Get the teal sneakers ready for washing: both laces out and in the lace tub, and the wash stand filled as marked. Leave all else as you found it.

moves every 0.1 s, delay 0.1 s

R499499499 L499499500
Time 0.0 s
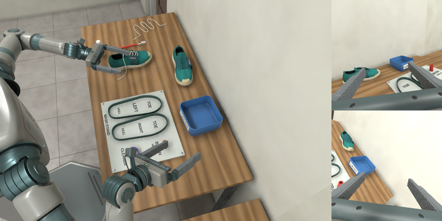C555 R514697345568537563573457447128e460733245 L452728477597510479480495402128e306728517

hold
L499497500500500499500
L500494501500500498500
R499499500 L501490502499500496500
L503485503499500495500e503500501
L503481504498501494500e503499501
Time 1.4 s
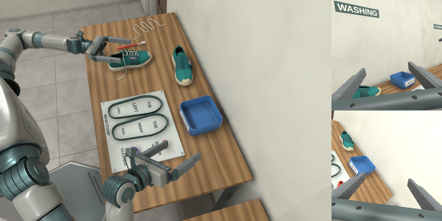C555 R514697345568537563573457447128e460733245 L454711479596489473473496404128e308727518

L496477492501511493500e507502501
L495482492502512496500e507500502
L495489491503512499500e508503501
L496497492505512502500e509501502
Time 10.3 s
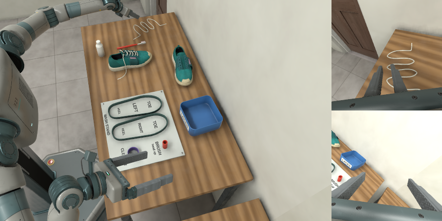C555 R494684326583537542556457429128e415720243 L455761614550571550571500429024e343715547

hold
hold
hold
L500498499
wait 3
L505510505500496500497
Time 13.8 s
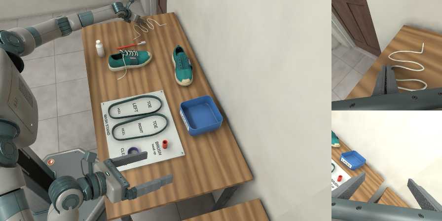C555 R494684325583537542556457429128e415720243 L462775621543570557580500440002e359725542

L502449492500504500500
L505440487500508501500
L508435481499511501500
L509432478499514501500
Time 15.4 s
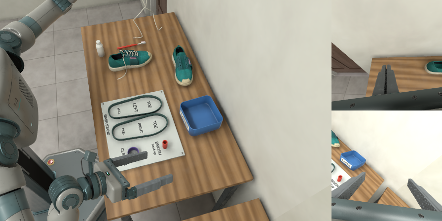C555 R494684326583537542556457429128e415720243 L476697591563573527537502407002e366695550

L521463446499515501500
L522467444499515501500
L523471442499514501500e534490488
L524475440500514500500e535492487
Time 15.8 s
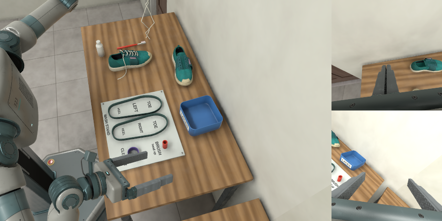C555 R494684326583537542556457429128e415720243 L483685574565574516521502402002e376689547

L524478440500514500500e536494485
L524480439500514501500e534493484
L523480439499514501500
L523480439499514501500
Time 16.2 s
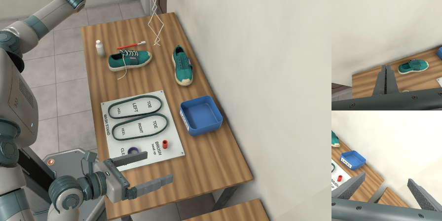C555 R494684325583537542556457429128e415720243 L491677555567574505505502400002e387687543

L523480439499514501500
L524480439500514500500
L523480440500513500500
L523480440500513500500
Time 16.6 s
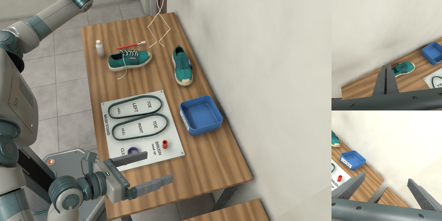C555 R494684325583537542556457429128e415720243 L499671535565575494490501401002e398683537

L523480440499514501500
L523480440499514501500e537483470
L523480440500514501500e536482468
L523482439500512500500e535485467
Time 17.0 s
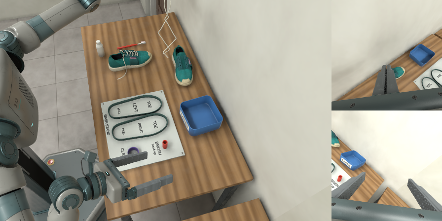C555 R494684325583537542556457429128e415720243 L507665515563576484475501403002e409677529

L522484440500511500500
L520486445500509500500
L518489451500507500500
L516492458500505500500
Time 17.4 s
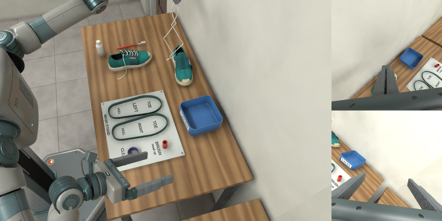C555 R494685325583537542556457429128e415720243 L515660495560577476462501407002e419672519

L514494463
L513496467499502500500
L512496468499502499500
L512497468
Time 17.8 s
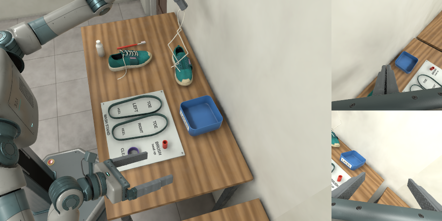C555 R494685325583537542556457429128e415720243 L521658482558577473458500409002e425669512

L512498468
L513498467500501500500
L513498468
L513499468e515495475
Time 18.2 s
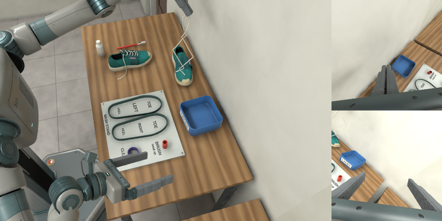C555 R494685325583537542556457429128e415720243 L525657472558576472457500410002e429667506

L512499469e514498475
L512499468
L512499468
L512499468
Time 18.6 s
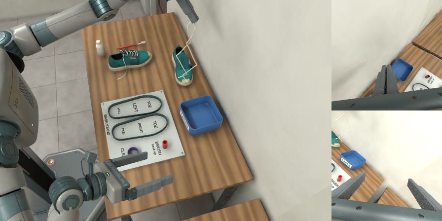C555 R494685325583537542556457429128e415720243 L530657461558577472456500410002e434666498

L512499468
L512499468
L513499468
L513499468
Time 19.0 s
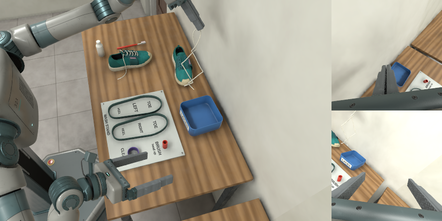C555 R494685325583537542556457429128e415720243 L535657450558577472456500410002e437663490

L513499468
L512498468
L512498468
L512499469
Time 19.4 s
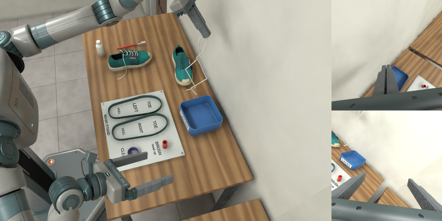C555 R494685325583537542556457429128e415720243 L539657439558577472456500410002e440661482

L512499469
L512499469
L511499471
L507499479
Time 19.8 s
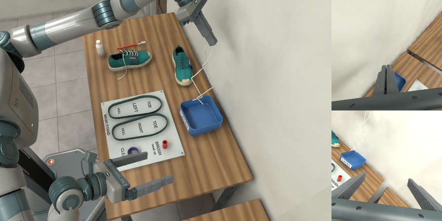C555 R494685325583537542556457429128e415720243 L544657429558577472456500410002e442657473

hold
hold
hold
hold
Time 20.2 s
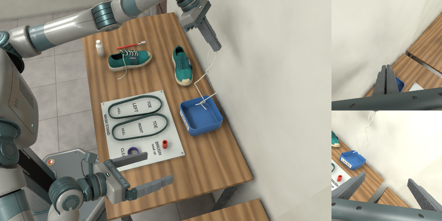C555 R494685325583537542556457429128e415720243 L546657423558577472456500410002e443655468

hold
hold
hold
L497499502
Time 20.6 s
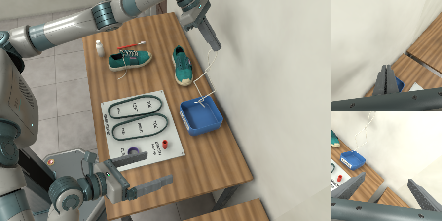C555 R494685325583537542556457429128e415720243 L546657423558576472456500410002e443655468

hold
hold
hold
hold
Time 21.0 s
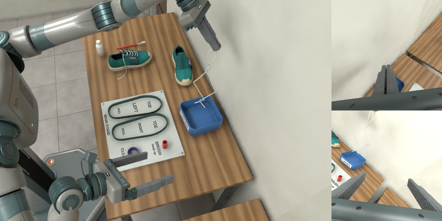C555 R494685325583537542556457429128e415720243 L546657423558576472456500410002e443656468

hold
hold
hold
hold
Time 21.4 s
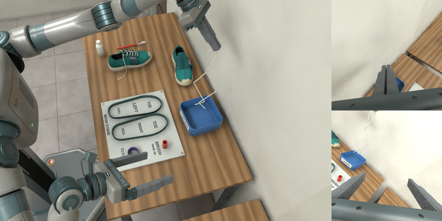C555 R494685325583537542556457429128e415720243 L546657423558577472456500410002e443656468

hold
L498513501e503514500
L498528502
L499543502500499500500
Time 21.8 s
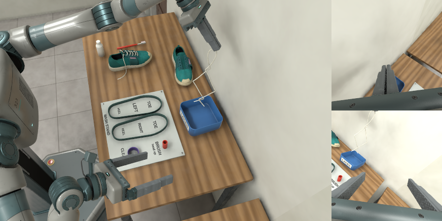C555 R494685325583537542556457429128e415720243 L546658423558576472456500410002e443656468

L499549503
L499555503
L498560502
L498565501e499551510
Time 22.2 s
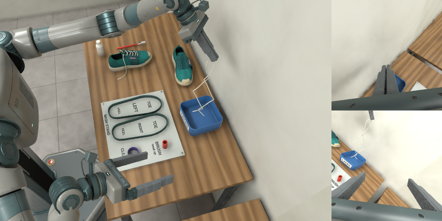C555 R494685325583537542556457429128e415720243 L546673424558576473457500410002e444670473

L498567501e497551509
L498567501e495551507
L498567501
L498566501
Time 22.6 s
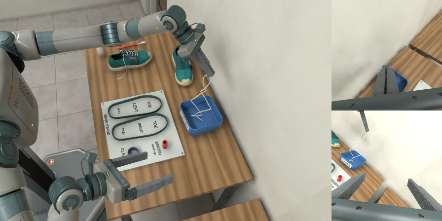C555 R494685325583537542556457429128e415720243 L546695424558577473457500410002e443686477

L498566500
L499564501
L499562501
L499560501
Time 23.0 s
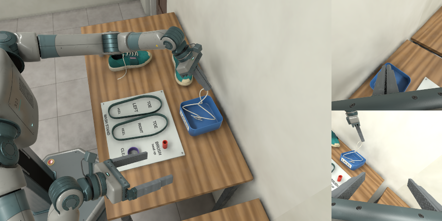C555 R494685325583537542556457429128e415720243 L546717424558577473457500410002e439701480

L498558501
L499558503500500500500e490534496
L500557505
L502551509
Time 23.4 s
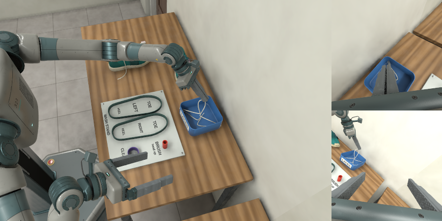C555 R494685325583537542556457429128e415720243 L546736424558577472457500410002e436712480

L504543512
L506536516
L507533519
L508530521
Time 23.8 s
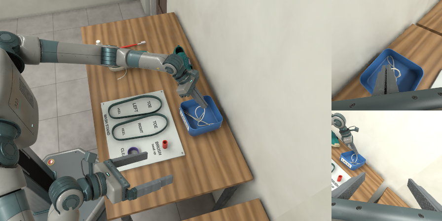C555 R494685325583537542556457429128e415720243 L548752427558577472457500410002e433720480

L507527520500500500526
L505518515
hold
hold
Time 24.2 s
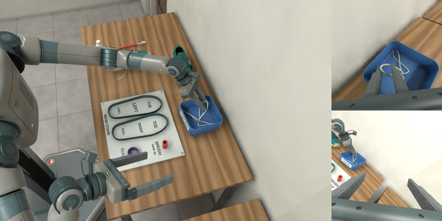C555 R494685325583537542556457429128e415720243 L551762433558577472457500410028e432722480

L499499501
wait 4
L499498501
hold
hold
L495489502
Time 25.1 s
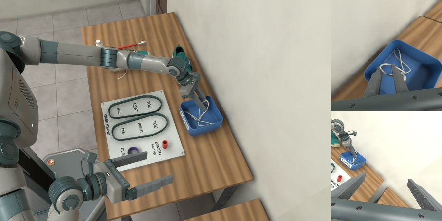C555 R494685325583537542556457429128e415720243 L551762434558577472457500410028e432722480

L491480504
L487467507
L484462508
L484462507
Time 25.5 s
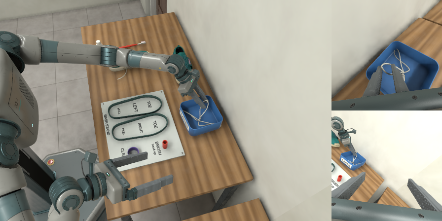C555 R494685325583537542556457429128e415720243 L549758435558577473457500410028e431721483

L486469506
L490479504
hold
hold
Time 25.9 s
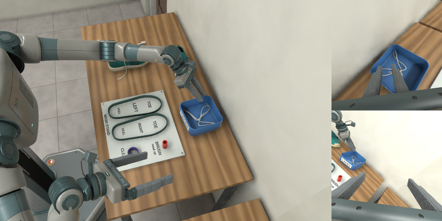C555 R494685325583537542556457429128e415720243 L545747437558577473457500410028e430718488

hold
hold
hold
B499505497
B498513490
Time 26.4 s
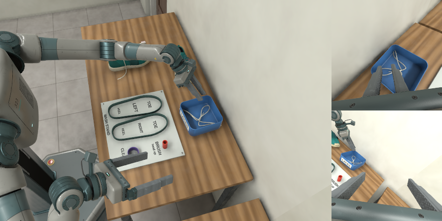C555 R494685325583537542556457429128e415720243 L545746437558577472457500410028e430718489

B497524482
B495534476
B494544470
B493552464
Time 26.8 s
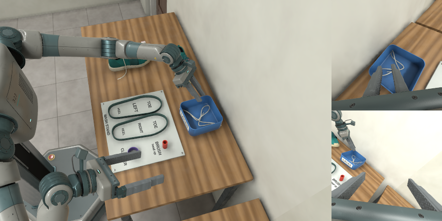C555 R487685326585537538552458426128e406720248 L543746436556577469452500412028e431718493

B493559458
B493564454
B493568451
B492571449
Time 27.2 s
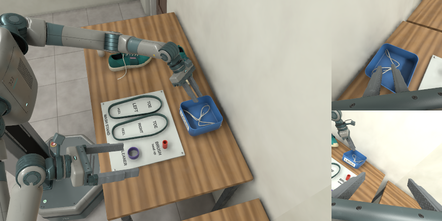C555 R470684332589537527542457420128e381720263 L539746434552577463442500419028e435718503

B492572448
B492572448
B492571449
B492568452
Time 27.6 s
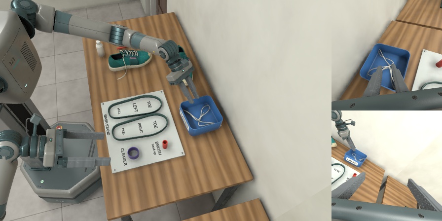C555 R451684342592537514530457415128e353720286 L535746432546577455430500428028e442718515

B493563455
B494557459
B494550464
B494541470
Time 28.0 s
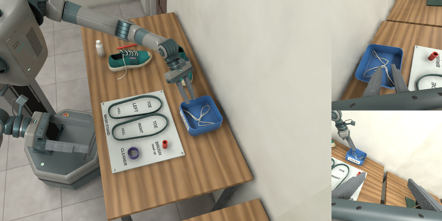C555 R436684352593537502519457412128e331720309 L531746431540577450422500437028e449718525

B495532477
B497522484
B499512491
hold
